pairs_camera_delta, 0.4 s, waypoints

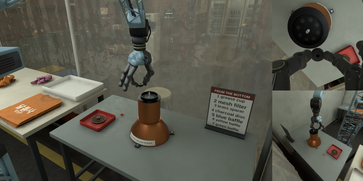R 23 -42 1007, 3 91 42, -93 18 -32, 23, tips 0 -24 174, 30 95 176, 0 22 177, -30 99 175. Camera 693, -3 -91 -42

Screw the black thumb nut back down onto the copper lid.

position x=+41 y=+15 z=-28 rotation rx=-1.0 ry=-20.5 rz=-9.9 grip=-15 thumb thumb_x=+0 thumb_y=+31 thumb_z=-15 index index_x=+0 index_y=+0 index_z=+0 middle middle_x=+0 middle_y=-47 middle_z=-27 ring ring_x=+0 ring_y=+0 ring_z=+0
